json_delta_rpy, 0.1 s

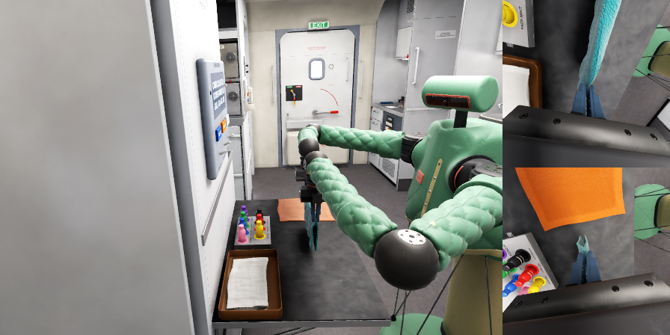R 584 -114 153, 0 0 -100, -100 2 0, 4. L 593 100 154, 0 1 -100, -100 2 0, 4. Base. Camera 776 1135 694, 4 -95 -31, -100 -2 -5

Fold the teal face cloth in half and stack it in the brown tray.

{"right": {"position": {"x": -0.5, "y": 0.3, "z": -0.2}, "grip": 0.02}, "left": {"position": {"x": 0.0, "y": 0.8, "z": -0.6}, "grip": 0.02}}
